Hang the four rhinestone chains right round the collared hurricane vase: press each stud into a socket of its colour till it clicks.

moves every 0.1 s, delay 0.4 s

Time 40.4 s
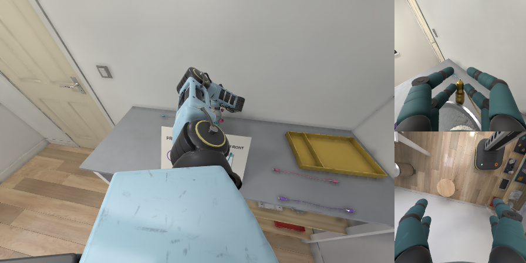C547 R578539114500600500493500600112t519434631i519566631m481566631r481434631e505506122 L509610424423524560564529571024t519520631i519480631m481485633r481515633e496555358 E586546

Lm500500499
L499498500
L497495503m500501500
L495491505
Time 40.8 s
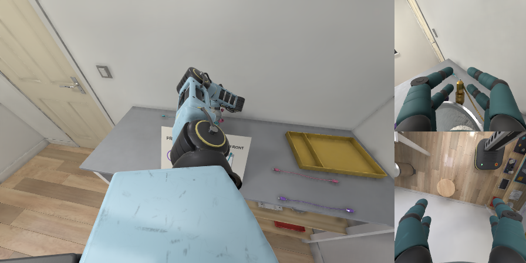C547 R578539114500600500493500600112t519434631i519566631m481566631r481434631e505506121 L509610424423524560564529571024t519520631i519480631m481479632r481521632e496555358 E586546

L494488508
L494488508
L495491506
hold
hold
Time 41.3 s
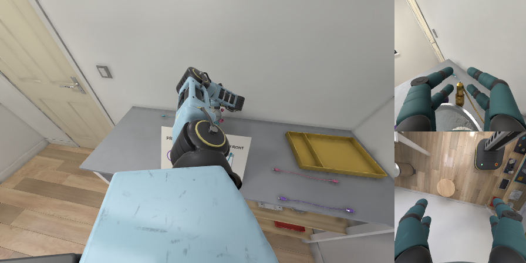C547 R578539114500600500493500600112t519434631i519566631m481566631r481434631e505506121 L508609425423524560564529571024t519520631i519480631m481480631r481520631e496554358 E586546

hold
hold
Lm500513498r500487498
Lm500515496r500485496
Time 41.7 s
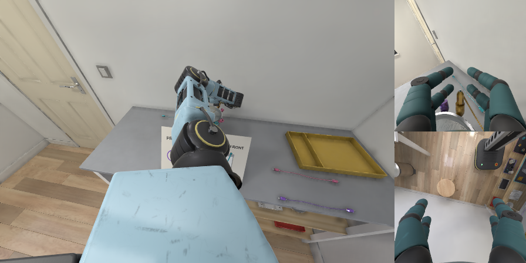C547 R578539114500600500493500600112t519434631i519566631m481566631r481434631e505506121 L507606427423524560564529571024t519520631i519480631m481480631r481520631e495554358 E586546

Lm500515495r500485495
Lm500512495r500488495
Lr500492497
hold
Lm500506498
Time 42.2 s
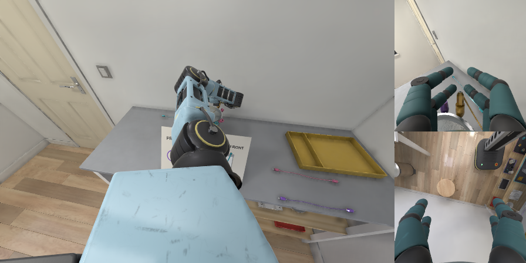C547 R578539114500600500493500600112t519434631i519566631m481566631r481434631e505506121 L507605428423524560564529571024t519520631i519480631m481489630r481512630e494554358 E586546

hold
hold
L500501498
L500504497
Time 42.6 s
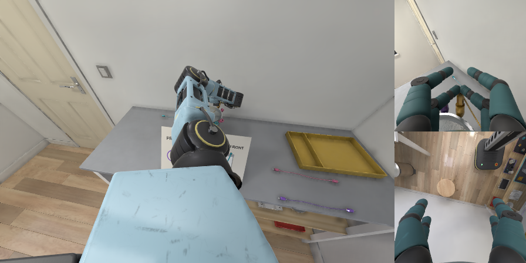C547 R578539114500600500493500600112t519434631i519566631m481566631r481434631e505506121 L507605428423524560564529571024t519520631i519480631m481494628r481506628e494554358 E586546

L501505496
L501506495
L501507495m500508496r500491496
L501508495m500513493r500485492
Lm500515491
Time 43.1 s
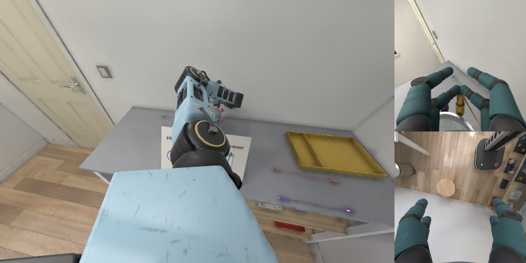C547 R578539114500600500493500600112t519434631i519566631m481566631r481434631e505506122 L507606427423523560564529571024t519520631i519480631m481494628r481506628e495554358 E586546

Lm500515491
L501507497m500515491
Lm500515491
hold
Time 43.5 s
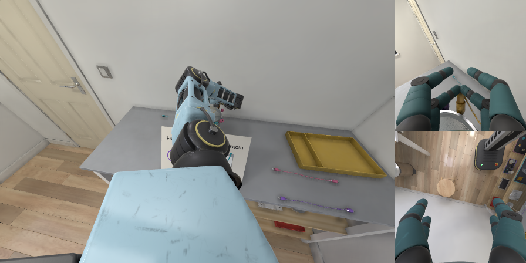C547 R578539114500600500493500600112t519434631i519566631m481566631r481434631e505506122 L507607427423523560564528571024t519520631i519480631m481495628r481507629e495554358 E586546

hold
L501504499t500498500i500502500m500484504r500512502
L500501501m500481505r500514502
L500495504496501500500i500502500m500479505r500515502
L500487506494501500500m500488502
L506484502487503500500m500499500r500501500
L512485497481506501500m500505499r500497500
L519488491474509501500r500496500
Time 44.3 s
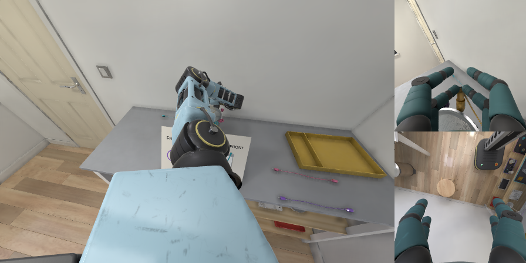C547 R578539114500600500493500600112t519434631i519566631m481566631r481434631e505506122 L507607427423523560564529571021t519518631i519481631m481487630r481514630e495554358 E586546

L524491487470512501500r500497500
L527493485468514501500m500502500
L529494483468516501500
L529494483468517500500
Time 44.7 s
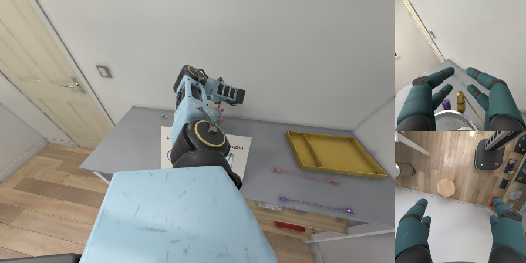C547 R578539114500600500493500600112t519434631i519566631m481566631r481434631e505506121 L509603427425530559566537565019t519518631i519482631m481478632r481521631e493553357 E586546

L529494482469519500500
L529494481470521499500
L530495480471522498500
L530495480472523498500
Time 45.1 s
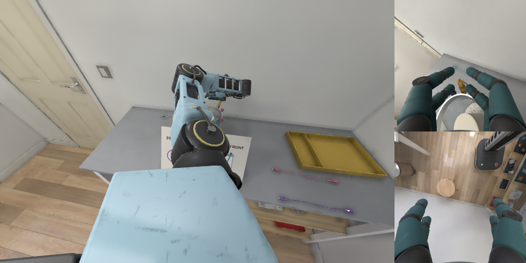C547 R578539114500600500493500600112t519434631i519566631m481566631r481434631e505506122 L517602424432547556572555543019t519518631i519482631m481482631r481518631e491551357 E586546

L530495480473524497500
L530495479474526496500
L530494478475527496500e500503501
L529494477476528495500
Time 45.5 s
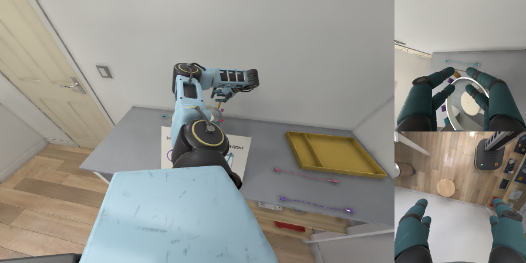C547 R578539114500600500493500600112t519434631i519566631m481566631r481434631e505506122 L528600417445567549577563501019t519518631i519482631m481482631r481518631e491550357 E586546

L529494477478528494500
L529494477479529493500
L529493477481530492500
L529493476482531491500
